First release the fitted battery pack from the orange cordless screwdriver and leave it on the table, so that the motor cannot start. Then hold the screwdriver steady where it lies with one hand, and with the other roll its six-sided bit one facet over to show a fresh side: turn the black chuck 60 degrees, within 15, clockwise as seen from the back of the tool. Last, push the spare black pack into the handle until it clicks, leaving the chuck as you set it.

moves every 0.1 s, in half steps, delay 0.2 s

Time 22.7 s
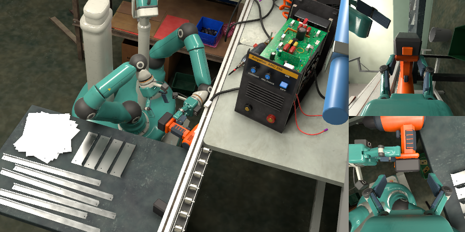C549 R511901608542586472444500417096e435891596 L529914605444501417499600502053e539876710

hold
R500496502
hold
R498498502
R498498502
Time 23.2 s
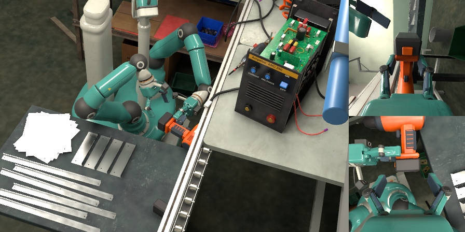C549 R511901608542587472444500417096e435890596 L529914605444501417499600502053e539876710

hold
hold
R502508496
R509522493
R515534490
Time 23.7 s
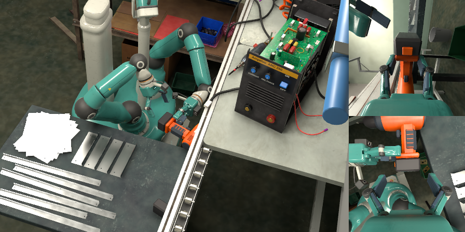C549 R511901609542587472444500417096e434890597 L529914605444501417499600502053e539876710

R520544486
R518540486
R513530490
R511522493
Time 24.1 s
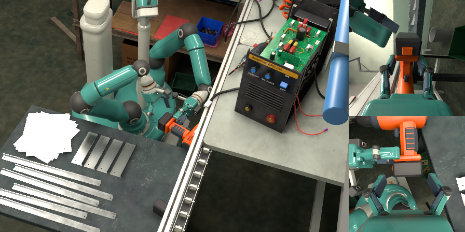C549 R515910606541587472444500417096e427888607 L529914605444501417499600502053e539876710

R509518493
R504510497500502500500
hold
hold
